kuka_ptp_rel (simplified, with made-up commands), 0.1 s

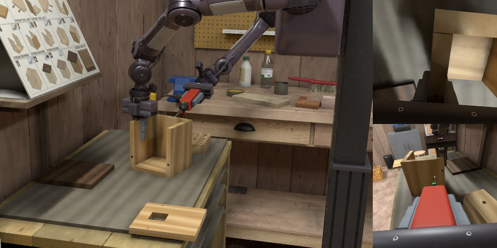R joints 57 64 -107 76 7 60 -128, 471 -246 183, 17 94 -29, 98 -19 -3, 42. L joints 83 0 -126 53 -56 15 44, 562 41 122, 0 0 -100, -96 26 0, 16. Torso joints 918. Base. Camera 19 1569 595, 24 -94 -26, -97 -25 2

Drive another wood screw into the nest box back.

R: PTP_REL {A1 -7.75, A2 -4.52, A3 7.67, A4 -7.57, A5 4.85, A6 5.15, A7 2.51}
R: GRIP(31.8)
L: GRIP(0.0)
